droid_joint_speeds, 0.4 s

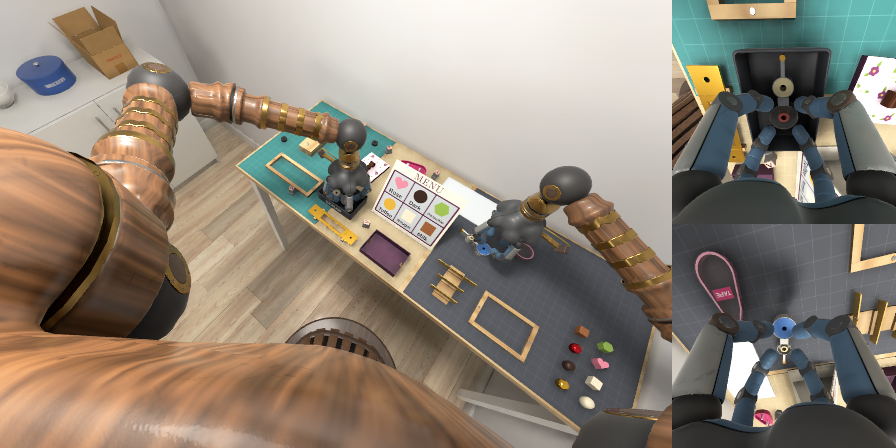R joints 72 61 -97 118 61 -97 -56, 555 -327 68, 0 0 -100, -20 98 0, 42, tips 0 -33 176, 29 0 175, 0 29 175, -29 0 175. L joints 42 81 -113 110 72 -72 -85, 591 147 34, 0 0 -100, 92 39 0, 48, tips 0 34 179, 34 0 179, -1 -34 179, -33 -1 179. Torso joints 417. Camera 98 20 790, 44 15 -88, 32 -95 0

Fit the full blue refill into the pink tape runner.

[0.03, -0.05, -0.09, -0.03, -0.11, 0.07, 0.01, 0.72, 0.000, 0.005, 0.002, -0.003, 0.000, 0.001, 0.000, -0.002, 0.002, 0.002, 0.000, 0.002, 0.00, 0.00, 0.00, 0.00, 0.00, 0.00, 0.00, 0.74, 0.000, 0.000, 0.000, 0.000, 0.000, 0.000, 0.003, -0.003, -0.002, -0.006, 0.000, -0.001, 0.000]
